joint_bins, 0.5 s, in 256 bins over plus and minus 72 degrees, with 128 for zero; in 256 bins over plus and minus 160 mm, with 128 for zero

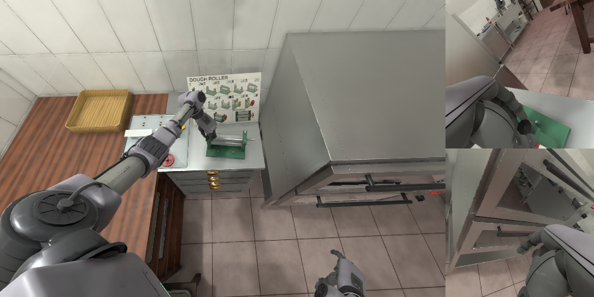R joints -15 6 125 4 -74 4, 391 -290 218, 0 0 -100, 100 0 0, 62, tips 15 -6 124, 25 99 125, 5 44 74, -11 40 66, -27 37 59. L joints 32 28 51 60 -92 -100, 501 426 146, 2 0 -100, -13 99 -1, 18, tips 21 -28 124, 22 -65 125, 5 -58 125, -12 -43 56, -28 -40 51. Torso joints 746. Base. Head 43 63. Camera 207 43 939, 33 31 -89, 68 -73 0

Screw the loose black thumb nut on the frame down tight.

128 128 128 128 128 128 166 128 128 128 128 128 128 128 128 128 128 128 128 128 128 128 129 128 128 128 128 128 97 125 135 128 129 122 128 128 116 128 128 128 132 129 130 133 128 128 128 128 128 128
